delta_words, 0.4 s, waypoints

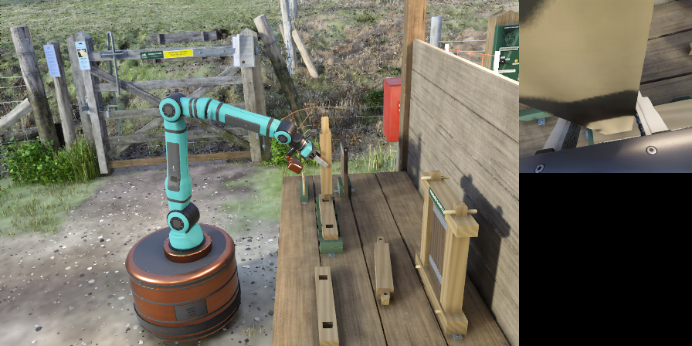R 235 741 1883, 74 67 -6, -8 0 -100, 54. Base. Camera 1011, -3 38 93, 100 8 0

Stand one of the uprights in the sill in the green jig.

R right 1 down 28 near 1 tipaway 1 close 10
